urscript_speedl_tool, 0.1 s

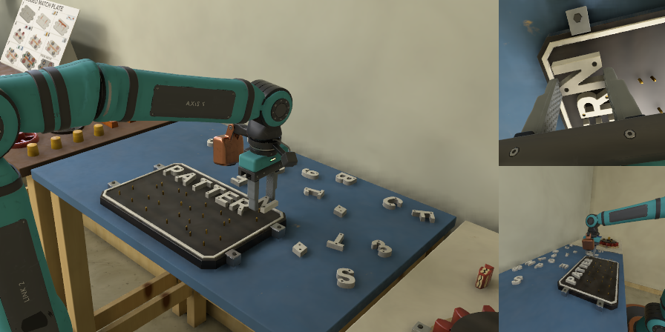R 51 589 1021, 1 100 0, -67 0 -74, 47. Camera 652, 2 44 90, 100 -4 0

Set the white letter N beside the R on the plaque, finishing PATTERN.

speedl(in_tool([-0.008, 0.006, 0.004, 0.00, 0.00, 0.00]), a=5)
rq_move(170)
